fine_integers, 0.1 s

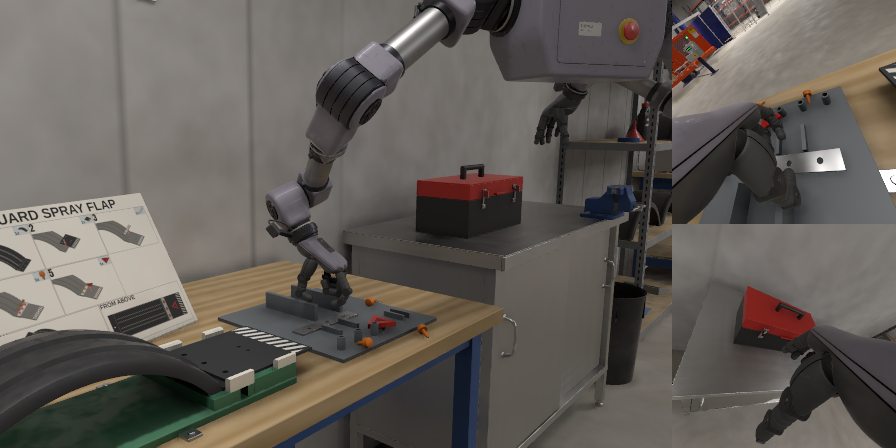R 428 -294 359, 0 0 -100, 100 0 0, 96, tips 15 -12 123, 26 105 124, 5 106 125, -16 106 122, -40 102 103. L 91 495 44, -3 10 -99, 59 80 7, 26, tips 15 -18 109, 23 -74 110, 5 -44 74, -11 -40 66, -27 -37 59. Base. Camera -1036 833 409, 94 -30 -17, -31 -95 0
42771,-29384,35943,22210,22208,-9,9600,1500,-1205,12306,2592,10542,12444,500,10633,12533,-1610,10618,12174,-3972,10202,10319,9104,49460,4358,-9549,-29289,-1390,2626,1539,-1793,10865,2342,-7449,10978,500,-4390,7421,-1130,-3997,6583,-2701,-3745,5932,0,0,0

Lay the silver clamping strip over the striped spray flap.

42775,-29390,35938,22211,22214,-8,9600,1499,-1201,12307,2592,10539,12445,500,10631,12533,-1610,10615,12175,-3972,10200,10320,9567,49153,3850,-11060,-29022,48,2603,1534,-1815,10858,2359,-7435,10974,500,-4400,7387,-1136,-3995,6592,-2725,-3739,5940,9,8,-5
